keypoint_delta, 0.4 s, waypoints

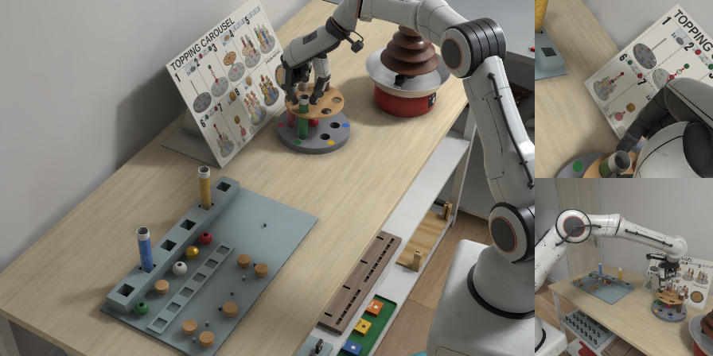R 96 1145 1630, 2 100 -2, -100 2 2, 13, tips 21 42 176, 22 89 178, 9 64 89, -14 61 79, -31 59 72. Base. Camera 1290, 0 66 76, 100 0 0

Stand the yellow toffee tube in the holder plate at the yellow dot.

R499498500508500500494501500t500496500i500507500m500498508r500497508l502495508 B500500500
